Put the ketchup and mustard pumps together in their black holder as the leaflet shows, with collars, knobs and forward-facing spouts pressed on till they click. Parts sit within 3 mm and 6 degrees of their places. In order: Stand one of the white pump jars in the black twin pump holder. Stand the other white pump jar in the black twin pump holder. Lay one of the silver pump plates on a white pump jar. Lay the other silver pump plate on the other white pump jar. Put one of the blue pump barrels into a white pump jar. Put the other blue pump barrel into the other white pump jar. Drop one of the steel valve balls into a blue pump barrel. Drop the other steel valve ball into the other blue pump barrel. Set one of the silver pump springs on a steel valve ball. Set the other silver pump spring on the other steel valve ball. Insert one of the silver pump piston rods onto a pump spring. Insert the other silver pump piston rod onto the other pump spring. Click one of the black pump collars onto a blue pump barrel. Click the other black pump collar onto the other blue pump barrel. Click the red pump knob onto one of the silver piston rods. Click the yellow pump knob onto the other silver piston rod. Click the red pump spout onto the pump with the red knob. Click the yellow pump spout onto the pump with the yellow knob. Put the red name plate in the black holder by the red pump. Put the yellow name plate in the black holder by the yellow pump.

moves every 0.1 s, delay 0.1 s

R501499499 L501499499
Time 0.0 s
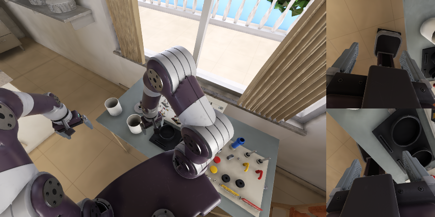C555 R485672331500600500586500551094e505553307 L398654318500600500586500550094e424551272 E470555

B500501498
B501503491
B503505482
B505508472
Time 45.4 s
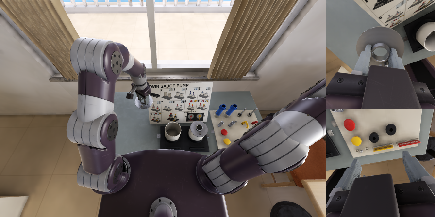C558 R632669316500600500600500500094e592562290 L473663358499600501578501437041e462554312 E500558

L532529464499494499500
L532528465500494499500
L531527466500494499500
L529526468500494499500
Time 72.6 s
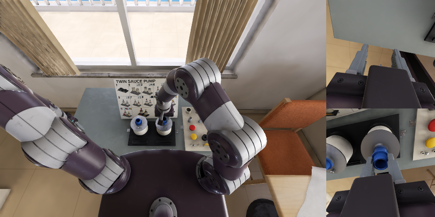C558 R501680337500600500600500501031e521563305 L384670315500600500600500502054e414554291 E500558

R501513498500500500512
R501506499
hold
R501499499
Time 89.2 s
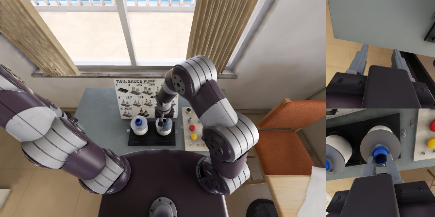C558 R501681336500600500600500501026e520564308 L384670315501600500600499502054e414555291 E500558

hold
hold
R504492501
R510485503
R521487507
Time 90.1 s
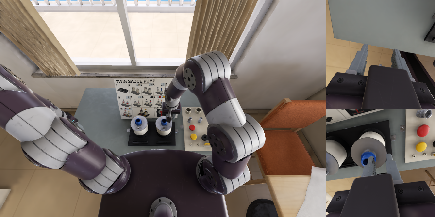C558 R510677340500600500600501501026e527561310 L384670315501600500600499502054e414555292 E500558

R544525515
R544526515
R544526515
R542526515
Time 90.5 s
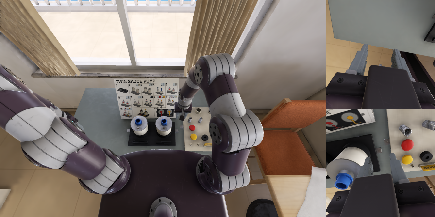C558 R527687347499600499600501501040e537569319 L384670315501600500600499503054e414555291 E500558

R539524514
R532519511
R523513507
R512506503
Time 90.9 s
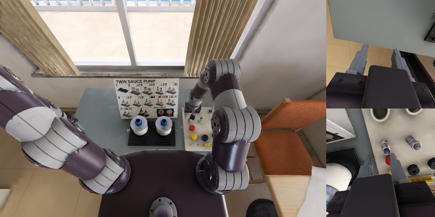C558 R544698354499600499600501501040e547578326 L384670315501600500600499503054e414555291 E500558

hold
R501500500
hold
R501501499
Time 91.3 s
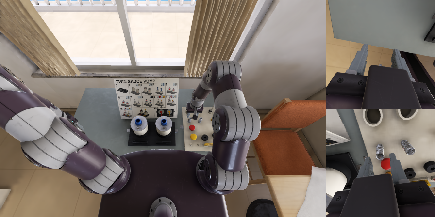C558 R547699356500600500600500501040e548580327 L384670315500600500600500503054e414555291 E500558

R500510498
R499519498
R499522498
R500518498
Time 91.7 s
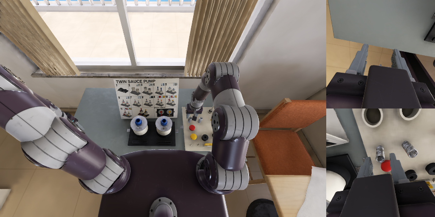C558 R547704356500600500600500501040e548583329 L384670315500600500600500502054e414555291 E500558

R501511499
hold
hold
R500499499500500500460
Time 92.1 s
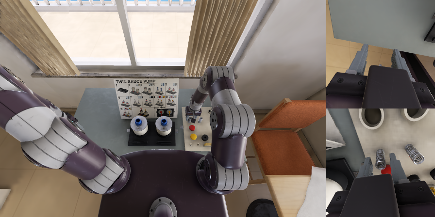C558 R547709355500600500600500501040e548588330 L384670315500600500600500502054e414555291 E500558

R500499499
hold
hold
R501499499
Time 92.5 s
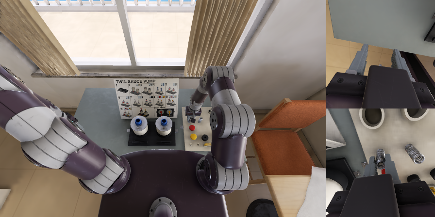C558 R547709355500600500600500501021e548588330 L384670315500600500600500502054e414555291 E500558

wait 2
R501489499
R500478499
R498470499
R494467498
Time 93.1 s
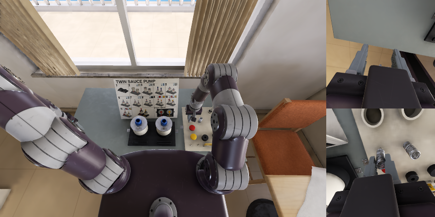C558 R547703355500600500600500501021e548584329 L384670315500600500600500502054e414555291 E500558

R485465496
R475465494
R467464492
R463462492
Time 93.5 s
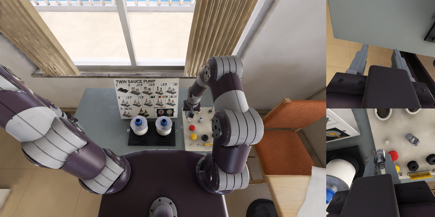C558 R539689354501600500600499501021e544572322 L384670315500600500600500502054e414555291 E500558

R463461492
R463462491
R461464490
R458469490
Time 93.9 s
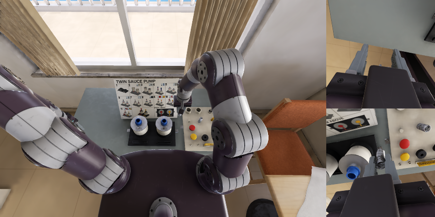C558 R524673350501600500600499501021e536561313 L384670315500600500600500502054e414555291 E500558

R453477489
R450486488
R448494488
R447499487
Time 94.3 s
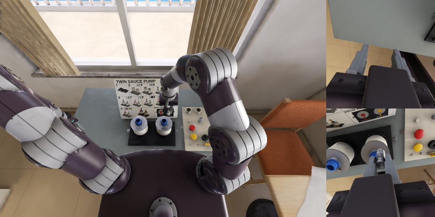C558 R504665345501600500600499501021e527556306 L384670315500600500600500502054e414555292 E500558

R447501488500500501500
R447502488
R449502487
R452502488
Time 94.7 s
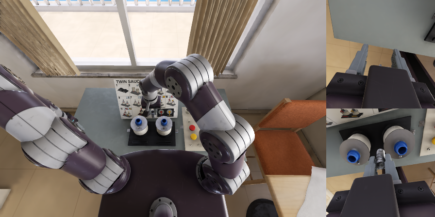C558 R482665340501600500600499501021e515560303 L384670315500600500600500502054e414555291 E500558

R462501491
R473501493
R486500496
R496500498
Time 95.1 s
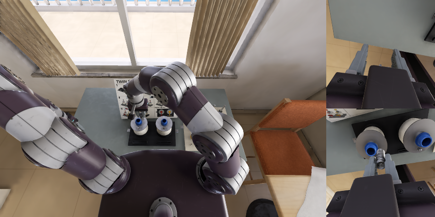C558 R468666337501600500600499501021e507564302 L384670315500600500600500502054e415554292 E500558

hold
hold
R492503499
R485507499
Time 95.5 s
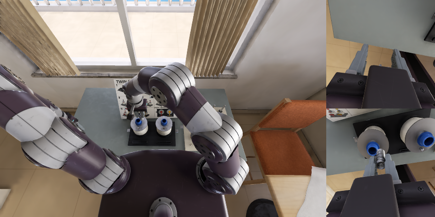C558 R467666337500600500600500501021e506564302 L384670315500600500600500502054e414555292 E500558

R485509499
R490509499
R496508499
R500507499
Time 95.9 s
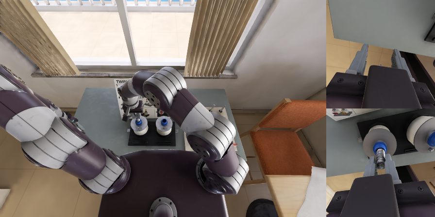C558 R462670337501600499600499501021e502569303 L384670315501600500600499503054e415555291 E500558

hold
hold
hold
R501511498
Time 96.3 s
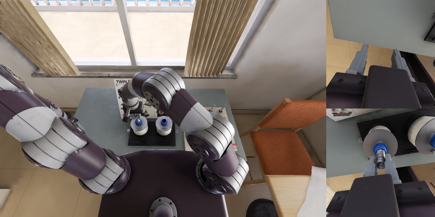C558 R461672337500600500600500501021e501570303 L384670315500600500600500502054e415555291 E500558

R501521499
R502522499
R501514499501500500512
R501507499
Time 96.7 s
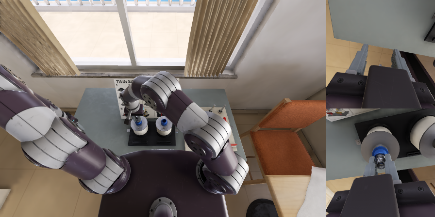C558 R461678337501600499600499501021e500574305 L384670315501600500600499503054e415554291 E500558

hold
hold
hold
hold
R505491500
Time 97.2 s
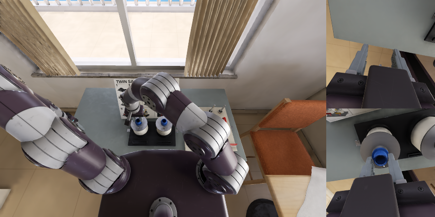C558 R461680337501600500600499501033e499575305 L384670315501600500600500503054e415555292 E500558

R512484501
R526486503
R539493505500500500507
R550497507
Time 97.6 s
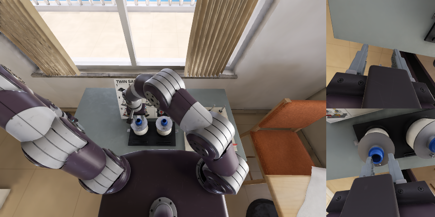C558 R467676338500600500600500501033e503571305 L384670315501600500600499502054e415555292 E500558

R555498508
R557499508
R557499508
R558500508
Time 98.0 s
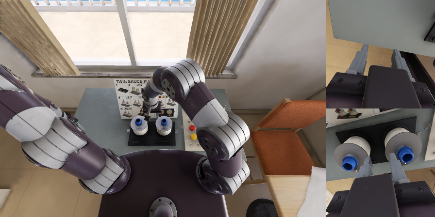C558 R488676342500600500600500501040e514565307 L384670315501600500600499503054e414555291 E500558

R558502507
R557506508
R556511508
R555517508
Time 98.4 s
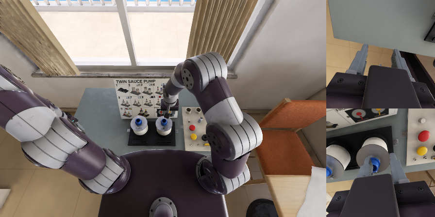C558 R511677346500600500600500501040e527562311 L384670315501600500600499503054e414555292 E500558

R554520507499500499500
R553522507
R553523507
R553523507
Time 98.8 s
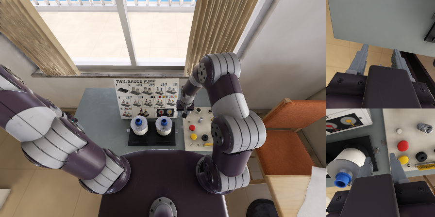C558 R530684349500600499600500501040e539567318 L384670315501600500600499503054e414555291 E500558

R553523508
R552522507
R548521507
R539517505
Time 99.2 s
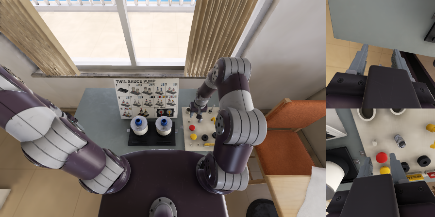C558 R554694353500600499600500501040e553575324 L384670315501600500600499503054e414555291 E500558

R528512504
R515506502
hold
hold
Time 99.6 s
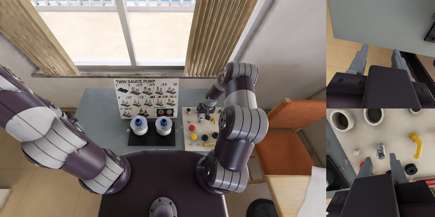C558 R566700355500600499600500501040e561581326 L383670315500600500600500502054e414555291 E500558

R501499499501500500500
hold
hold
R500509500
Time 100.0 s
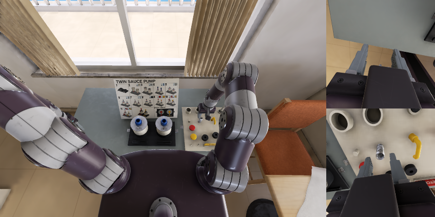C558 R566700355500600500600500501040e561581326 L384670315500600500600500502054e414555291 E500558

R500518500
R500521499
R501517499
R501510499
